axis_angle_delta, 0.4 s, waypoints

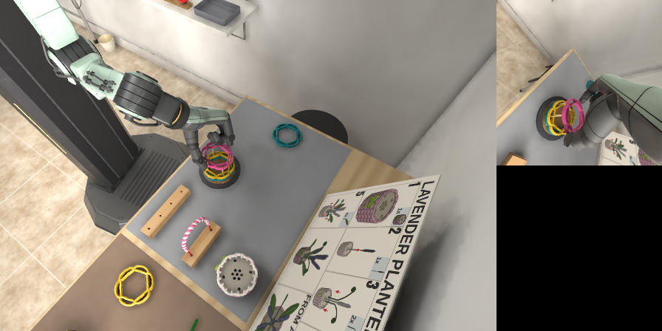R 543 -64 86, 33 -21 -92, 25 96 -13, 54, tips 19 6 149, 19 105 150, 8 52 85, -13 49 76. Camera 791 -397 700, -22 46 -86, 92 40 -2

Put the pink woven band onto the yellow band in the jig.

position: 0.1 -0.1 -0.3; gripper: 5.2; thumb: 0.0 0.1 0.0; index: 0.0 -0.2 0.0; middle: 0.0 0.0 0.1; ring: 0.0 0.0 0.0
